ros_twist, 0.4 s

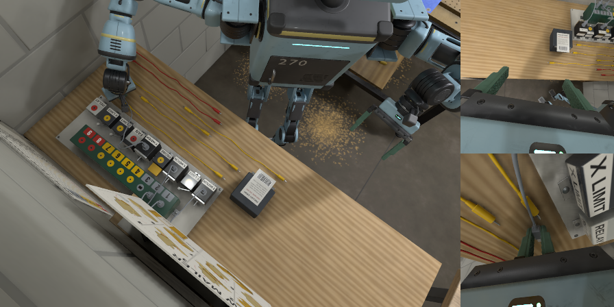R 105 -678 15, -26 -18 -95, 56 -83 0, 14. L 384 154 330, 42 -42 -81, -72 -70 -1, 110. Base. Camera 725 -305 1140, -33 6 -94, -3 100 7

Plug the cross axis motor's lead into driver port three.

right_twist: {linear: {x: 0.022, y: 0.007, z: 0.129}, angular: {x: 0.07, y: -0.12, z: 0.03}}
right_gripper: {position: 0.000}
left_twist: {linear: {x: 0.000, y: 0.000, z: 0.000}, angular: {x: 0.00, y: 0.00, z: 0.00}}
left_gripper: {position: 0.110}
cmd_vel: {linear: {x: 0.000, y: 0.000}, angular: {z: 0.000}}
